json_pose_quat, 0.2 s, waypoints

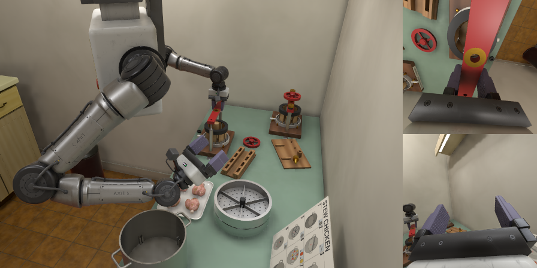R 199 -324 1256, 82 28 49, 28 -96 9, 94. L 427 329 1031, 0 0 -100, -86 52 0, 34. Base. Camera -6 -991 1757, 21 81 -54, 97 -25 0
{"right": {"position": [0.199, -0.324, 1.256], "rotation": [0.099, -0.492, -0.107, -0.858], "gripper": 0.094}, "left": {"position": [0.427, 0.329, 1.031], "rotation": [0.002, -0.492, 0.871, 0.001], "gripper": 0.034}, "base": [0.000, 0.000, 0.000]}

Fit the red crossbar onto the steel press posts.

{"left": {"position": [0.427, 0.329, 1.028], "rotation": [0.000, -0.492, 0.870, 0.000], "gripper": 0.000}}
